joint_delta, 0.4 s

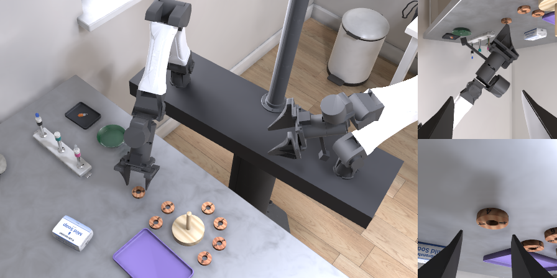R joints 19 17 125 0 90 -2, 449 -166 37, 58 20 -79, -35 94 -2, 54. L joints 31 -59 151 21 63 -6, 220 115 220, 46 -82 -34, 85 52 -9, 75. Camera 1059 404 1303, -54 -31 -78, -56 82 6

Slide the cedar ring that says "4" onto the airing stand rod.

R502534527423503523500
